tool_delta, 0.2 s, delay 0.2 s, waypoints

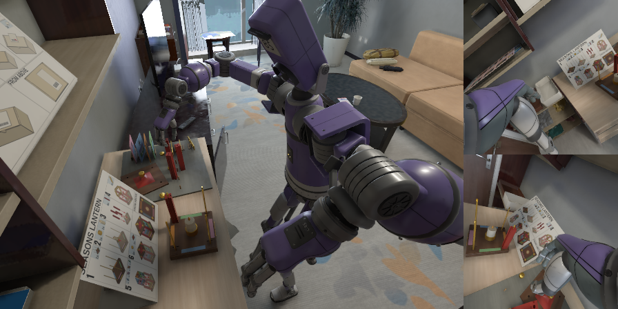R -289 607 846, -1 100 -2, -57 -2 -82, 38, tips 15 20 124, 24 73 125, 6 74 125, -10 40 66. L 67 430 210, 0 100 0, 97 0 23, 96, tips 15 12 123, 21 -106 124, 4 -106 125, -13 -107 122. Base. Camera 893, -3 63 77, 100 4 0

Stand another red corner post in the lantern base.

R446435513502499535501t500500500i500500500m500500500r500500500 L500501500500500500500 B500500500
